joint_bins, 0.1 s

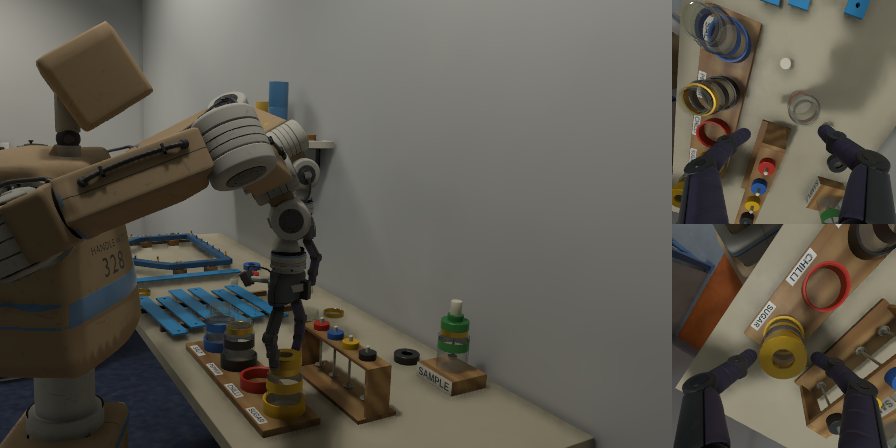R joints 117 -1 -113 90 -67 26 121, 383 -63 116, 0 0 -100, 49 87 0, 62, tips 0 -40 145, 0 39 146. L joints 125 20 -119 95 -71 29 27, 418 205 162, 0 0 -100, 71 71 0, 78, tips 0 48 146, 0 -47 146. Torso joints 485. Base. Camera 324 -1067 527, 13 97 -18, 99 -13 4

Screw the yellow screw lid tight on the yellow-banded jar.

131 127 123 130 134 130 88 130 128 129 127 128 128 128 128 128 128 128 128 128 128 159 128 128 128 128 128 128 128 128 128 128
